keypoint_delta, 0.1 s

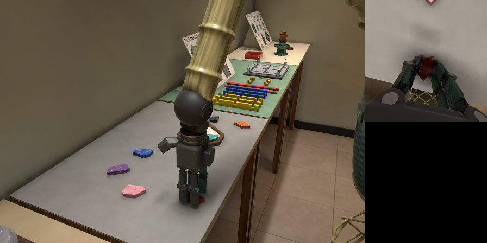R 23 489 642, 0 100 0, 42 0 91, 39. Camera 517, 0 42 91, 100 1 0

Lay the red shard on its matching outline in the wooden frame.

R500503500506500513494500487
